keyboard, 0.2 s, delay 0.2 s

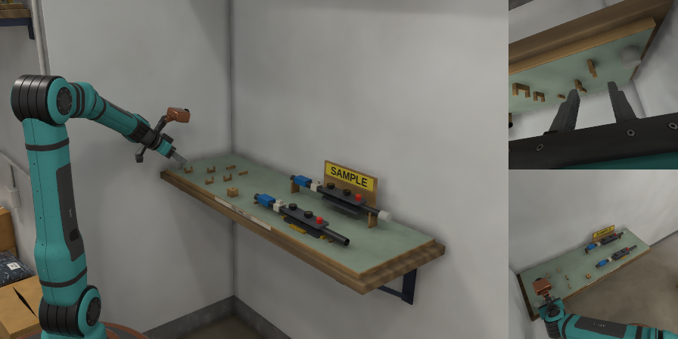R -276 627 1885, 60 65 46, -57 -6 82, 42. Camera 710, 0 33 94, 100 0 0

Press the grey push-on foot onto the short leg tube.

> a8 f3 w8 q2 l1
